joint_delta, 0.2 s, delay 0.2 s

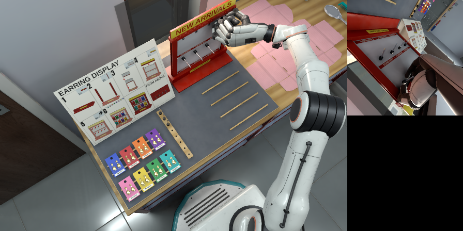R joints 47 48 73 57 94 111, 765 -368 280, 100 -2 -3, 1 97 -25, 13, tips 24 42 154, 25 91 156, 9 61 103, -14 58 90, -31 57 81. Torso joints 573. Base. Camera 259 200 1096, 30 -20 -93, -56 -83 0

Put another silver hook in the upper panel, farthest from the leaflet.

R499501498500500500499t499499501i500497501m500500501r500500504l500499503 B500500500
